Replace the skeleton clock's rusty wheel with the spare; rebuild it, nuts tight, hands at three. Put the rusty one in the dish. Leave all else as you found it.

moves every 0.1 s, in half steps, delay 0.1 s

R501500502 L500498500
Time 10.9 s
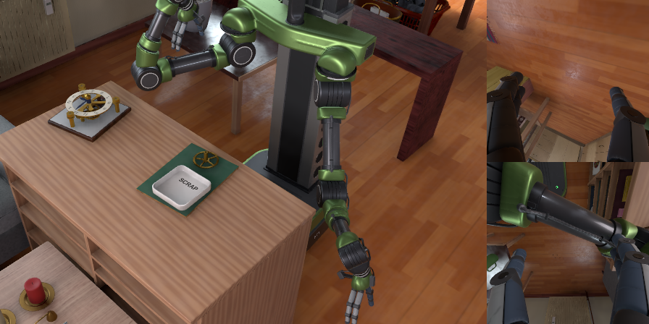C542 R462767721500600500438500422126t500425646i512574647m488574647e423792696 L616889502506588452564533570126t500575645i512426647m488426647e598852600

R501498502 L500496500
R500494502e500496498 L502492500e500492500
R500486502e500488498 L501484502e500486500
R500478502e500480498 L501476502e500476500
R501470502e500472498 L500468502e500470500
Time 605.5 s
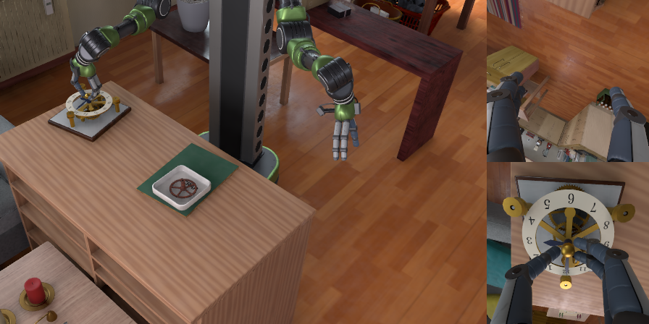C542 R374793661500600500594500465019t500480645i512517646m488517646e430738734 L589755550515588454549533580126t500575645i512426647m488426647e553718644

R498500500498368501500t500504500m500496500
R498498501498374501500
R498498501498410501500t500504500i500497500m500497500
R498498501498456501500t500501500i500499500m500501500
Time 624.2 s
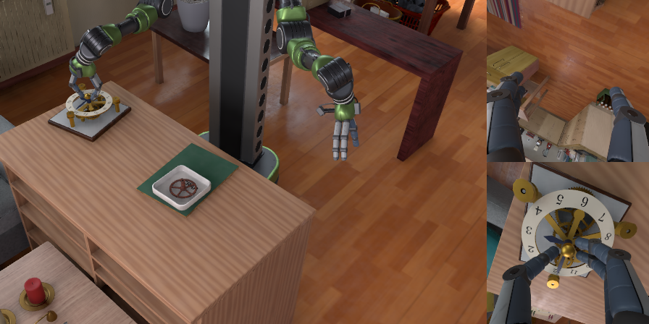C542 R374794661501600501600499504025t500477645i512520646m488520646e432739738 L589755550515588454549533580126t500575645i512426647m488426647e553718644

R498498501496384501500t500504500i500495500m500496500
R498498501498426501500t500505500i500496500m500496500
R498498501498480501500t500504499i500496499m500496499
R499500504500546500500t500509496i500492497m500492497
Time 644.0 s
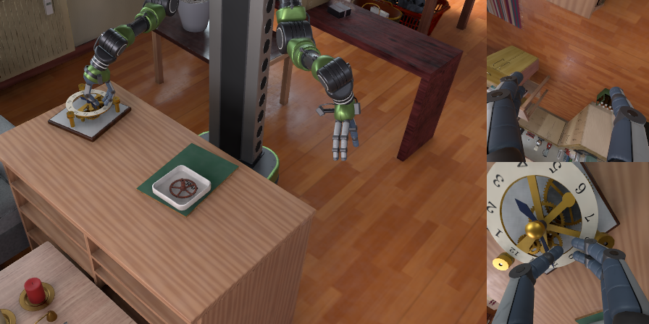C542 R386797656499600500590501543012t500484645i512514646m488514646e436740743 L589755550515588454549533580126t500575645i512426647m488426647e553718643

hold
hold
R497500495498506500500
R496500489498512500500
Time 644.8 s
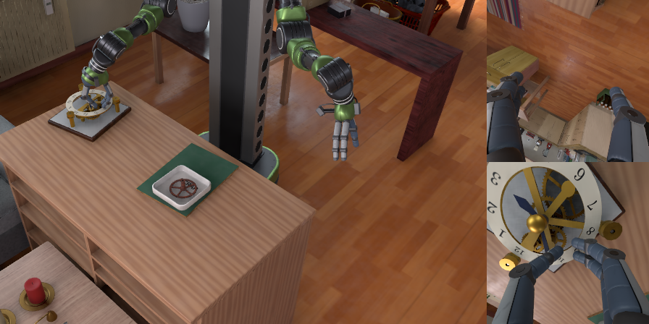C542 R385797652499600500595501532012t500484645i512514646m488514646e435739739 L589755550515588454549533580126t500575645i512426647m488426647e553718643

R489500487500516500500
R488500489500516500500
R486498491500516500500
R485498492500516500500
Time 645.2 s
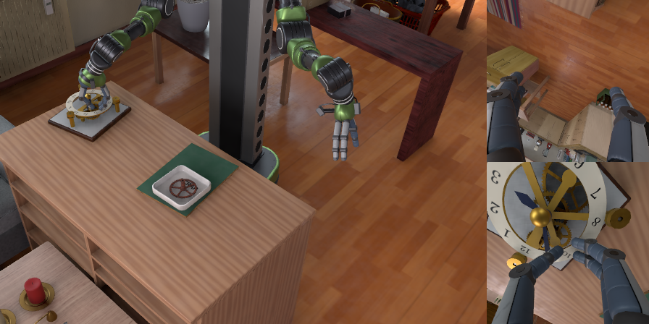C542 R384797650499600500597501524012t500484645i512514646m488514646e433738735 L589755550515588454549533580126t500575645i512426647m488426647e553718644

R485498494500516500500
R484500496500516500500
R486500499500514500500
R488498499498512500500
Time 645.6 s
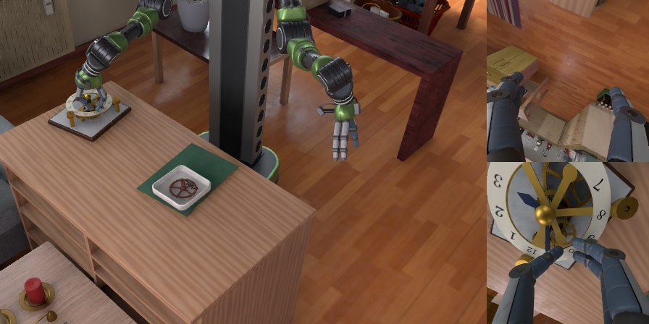C542 R381797648499600500599501513012t500484645i512514646m488514646e431737731 L589755550515588454549533580126t500575645i512426647m488426647e553718644

R492498500500510500500
R492498500500508500500
R492500500500508500500
R491500502500508500500
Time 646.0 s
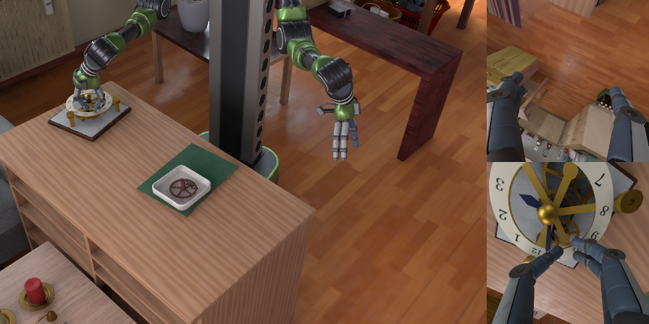C542 R379797648499600500600501507012t500484645i512514646m488514646e430737729 L589755550515588454549533580126t500575645i512426647m488426647e553718644

R491498502500508500500
R491498502500506500500
R491498502500506500500
R493500503500508500500
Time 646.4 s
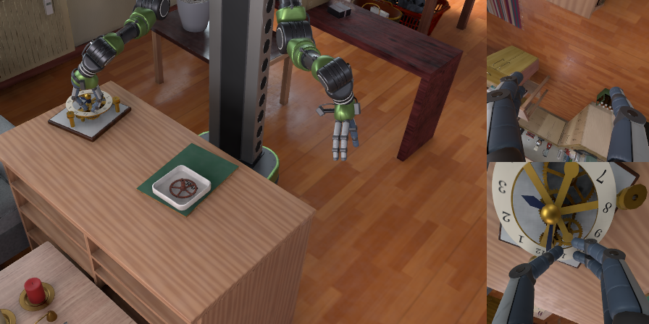C542 R378797647499600500600501502012t500484645i512514646m488514646e429736728 L589755550515588454549533580126t500575645i512426647m488426647e553718644

R493500503500508500500
R493500503498508500500
R494498501
hold
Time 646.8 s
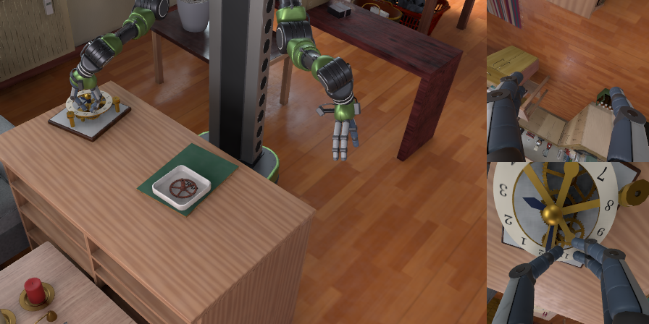C542 R377797647499600500600501497012t500484645i512514646m488514646e429736727 L589755550515588454549533580126t500575645i512426647m488426647e553718644

R498498501500500500500
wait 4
R499500504500502500500
R497500503
R497498503500504500500
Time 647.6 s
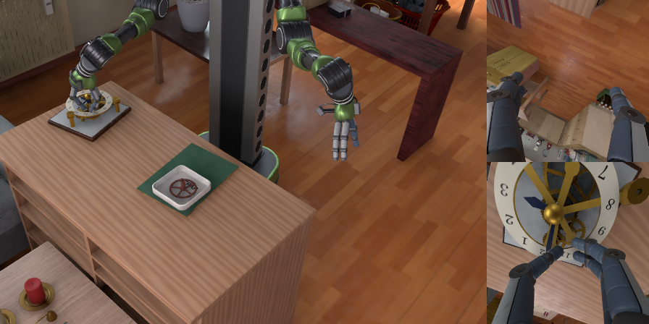C542 R376797647499600500600501497012t500484645i512514646m488514646e428736726 L589755550515588454549533580126t500575645i512426647m488426647e553718644

R497498503
R497498503
R497500503500502500500
hold
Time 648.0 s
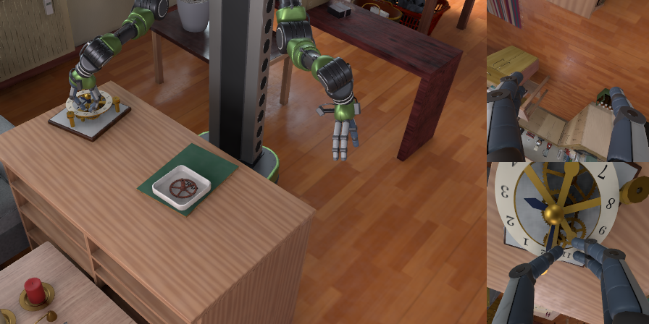C542 R376797647499600500600501495012t500484645i512514646m488514646e428735726 L589755550515588454549533580126t500575645i512426647m488426647e553718644

R497500503500502500500
R495498503500502500500
R495498503500504500500
hold
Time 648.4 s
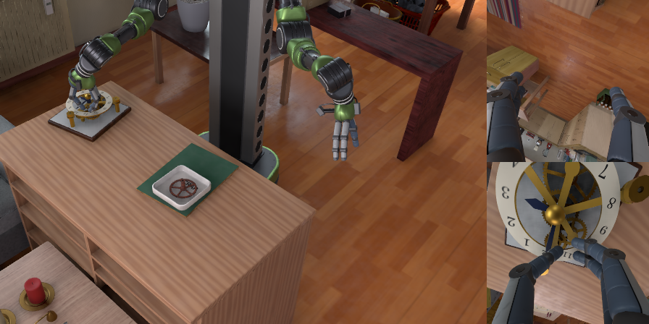C542 R375797647499600500600501494012t500484645i512514646m488514646e428735726 L589755550515588454549533580126t500575645i512426647m488426647e553718644

hold
hold
hold
R502500499
R507496497
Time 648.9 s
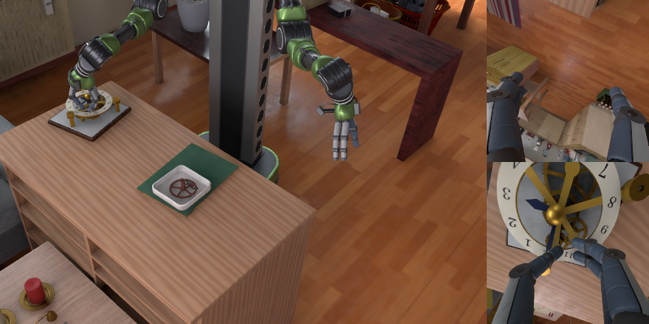C542 R375797647499600500600501492012t500484645i512514646m488514646e428735725 L589755550515588454549533580126t500575645i512426647m488426647e553718644

R506480499
R503458503
R503432513
R504414528t500496500i500505500m500504500
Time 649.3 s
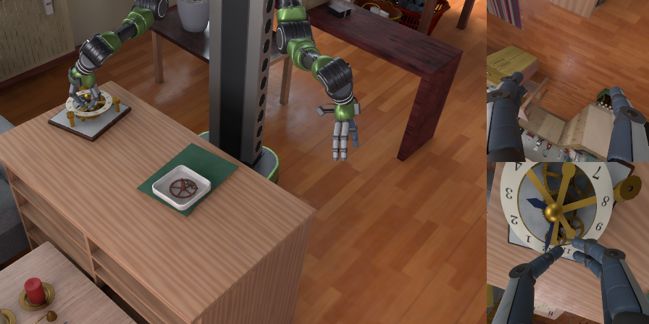C542 R376793647499600500600501492012t500484645i512514646m488514646e428735725 L589755550515588454549533580126t500575645i512426647m488426647e553718644

R508412555t500487500i500513500m500513500
R512420581t500480500i500521500m500521500
R514430598t500481500i500520500m500519500
R514436598i500513500m500513500
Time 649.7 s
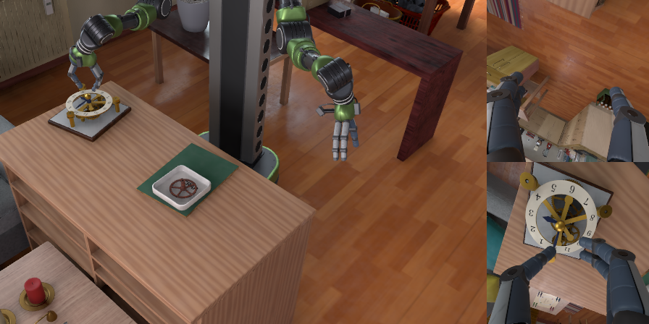C542 R377779655499600500600501492035t500473646i512525647m488525647e430737732 L589755550515588454549533580126t500575645i512426647m488426647e553718644

R512448581
R509462558
R505480532
R501492515
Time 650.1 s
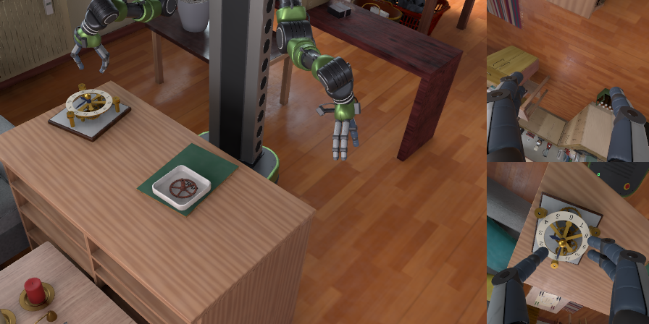C542 R380769670499600500600501492059t500461645i512537647m488538646e434740742 L589755550515588454549533580126t500575645i512426647m488426647e553718644

hold
hold
hold
hold
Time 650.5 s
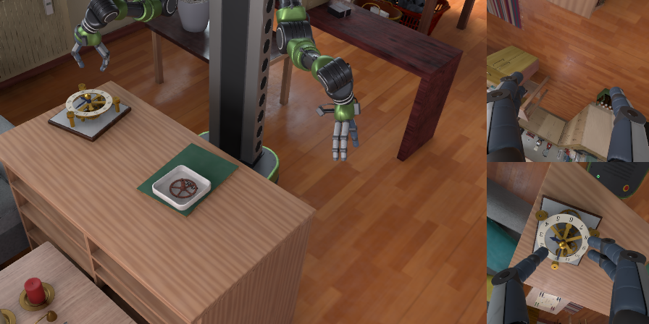C542 R380768671499600500600501492059t500461645i512538647m488538646e435740743 L589755550515588454549533580126t500575645i512426647m488426647e553718643

hold
hold
hold
hold
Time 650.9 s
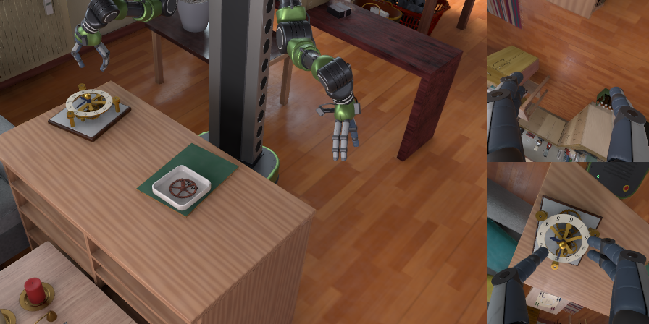C542 R380768671499600500600501492059t500461645i512538647m488538646e435740743 L589755550515588454549533580126t500575645i512426647m488426647e553718643

hold
hold
hold
hold
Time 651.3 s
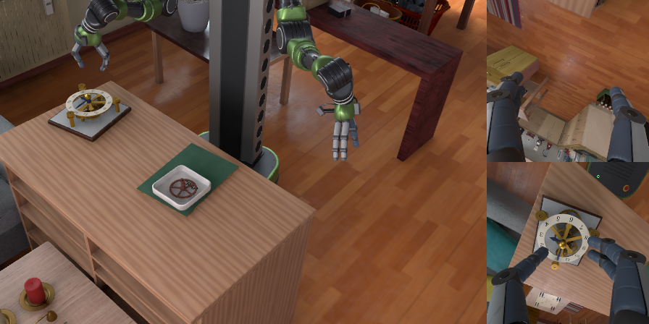C542 R380768671499600500600501492059t500461645i512538647m488538646e435740743 L589755550515588454549533580126t500575645i512426647m488426647e553718643

done
